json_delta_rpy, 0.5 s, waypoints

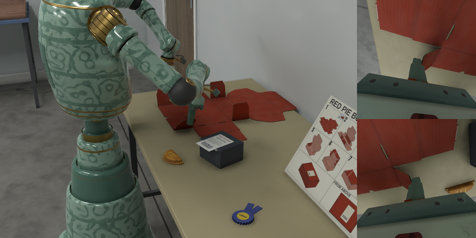R 352 -149 842, -16 0 -99, 0 -100 0, 0. L 351 239 842, -18 1 -98, 0 -100 -1, 0. Base. Camera -166 -1721 1638, 26 87 -43, 95 -30 -2

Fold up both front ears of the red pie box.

{"right": {"position": {"x": -0.4, "y": 69.3, "z": 16.0}, "rotation": {"roll": 0.1, "pitch": 0.0, "yaw": 0.2}}, "left": {"position": {"x": 1.4, "y": -69.3, "z": 16.4}, "rotation": {"roll": -0.2, "pitch": 0.0, "yaw": 0.0}}, "base": {"forward": 0.0, "left": 0.1, "turn_left": 0.0}}
